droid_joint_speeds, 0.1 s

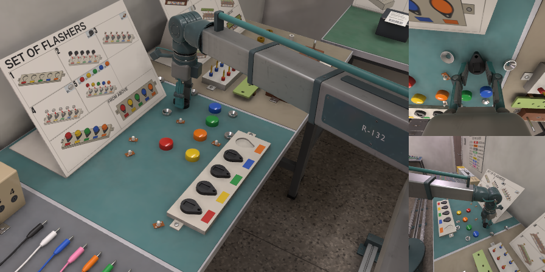R joints 21 84 161 153 0 -84 -28, 767 -278 22, 0 0 -100, 11 -99 0, 37. Torso joints 623. Camera 213 649 771, 35 -69 -63, -86 -50 6

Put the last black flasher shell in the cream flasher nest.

[0.00, 0.12, -0.005, -0.005, 0.00, -0.12, 0.00, 0.72, 0.001]
